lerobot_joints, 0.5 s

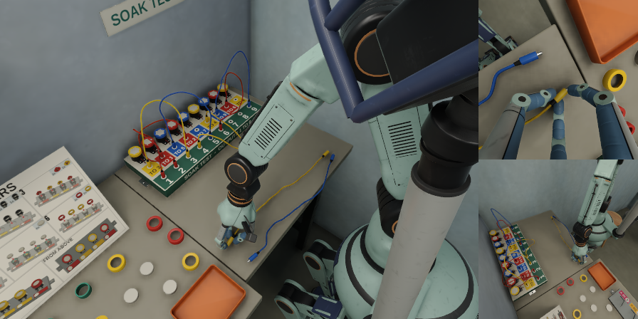R joints -28 10 134 24 20 -24, 272 223 18, 1 26 -97, 87 47 13, 16, tips 0 -12 147, 22 13 147, -9 6 146. Torso joints 169. Base. Camera -1 489 781, 43 -49 -76, -77 -64 -3
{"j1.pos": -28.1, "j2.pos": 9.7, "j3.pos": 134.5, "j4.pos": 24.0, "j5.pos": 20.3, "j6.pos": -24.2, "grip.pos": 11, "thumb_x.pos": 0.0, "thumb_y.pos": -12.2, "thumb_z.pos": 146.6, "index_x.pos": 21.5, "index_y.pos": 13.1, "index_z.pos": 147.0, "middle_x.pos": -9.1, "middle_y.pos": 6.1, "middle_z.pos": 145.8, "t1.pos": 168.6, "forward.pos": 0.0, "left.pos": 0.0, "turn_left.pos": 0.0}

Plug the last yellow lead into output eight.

{"j1.pos": -12.8, "j2.pos": 12.6, "j3.pos": 140.5, "j4.pos": 80.6, "j5.pos": 34.1, "j6.pos": -93.0, "grip.pos": 10, "thumb_x.pos": 0.0, "thumb_y.pos": -8.7, "thumb_z.pos": 146.2, "index_x.pos": 21.5, "index_y.pos": 11.1, "index_z.pos": 146.0, "middle_x.pos": -10.8, "middle_y.pos": 3.0, "middle_z.pos": 147.0, "t1.pos": 168.5, "forward.pos": 0.1, "left.pos": 0.0, "turn_left.pos": 0.0}
